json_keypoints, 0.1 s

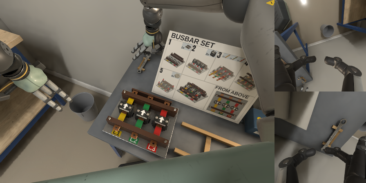R 686 -181 100, 14 -12 -98, 7 99 -11, 20, tips 0 -20 129, 23 101 131, 0 18 131, -23 102 129. L 478 279 174, 33 4 -94, 72 63 28, 19, tips 0 20 129, 23 -103 129, 0 -18 130, -23 -103 129. Base. Head -9 56. Camera 127 -10 593, 55 -9 -83, -16 -99 0
{"right": {"points": [669.2, -166.3, 217.8, 684.3, -200.9, 102.1, 687.0, -160.9, 97.5], "thumb": [0.0, -20.2, 128.9], "index": [23.0, 100.7, 131.0], "middle": [0.0, 17.9, 130.8], "ring": [-23.0, 102.4, 129.2]}, "left": {"points": [438.2, 274.4, 287.4, 492.0, 291.8, 179.7, 463.5, 266.9, 168.7], "thumb": [0.0, 19.6, 128.6], "index": [23.0, -102.6, 129.0], "middle": [0.0, -17.5, 130.4], "ring": [-23.0, -102.6, 128.9]}, "base": [0.0, 0.0, 0.000], "head": [-0.156, 0.976]}

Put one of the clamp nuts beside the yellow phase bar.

{"right": {"points": [694.6, -202.1, 209.8, 701.7, -238.4, 93.9, 714.5, -200.3, 89.8], "thumb": [0.0, -20.1, 129.0], "index": [23.0, 103.2, 128.5], "middle": [0.0, 18.5, 130.7], "ring": [-23.0, 102.8, 129.8]}, "left": {"points": [437.5, 274.6, 287.3, 491.4, 292.0, 179.6, 462.7, 266.9, 168.5], "thumb": [0.0, 19.4, 128.6], "index": [23.0, -102.4, 129.3], "middle": [0.0, -17.2, 130.4], "ring": [-23.0, -102.4, 129.3]}, "base": [0.0, 0.1, 0.000], "head": [-0.154, 0.976]}
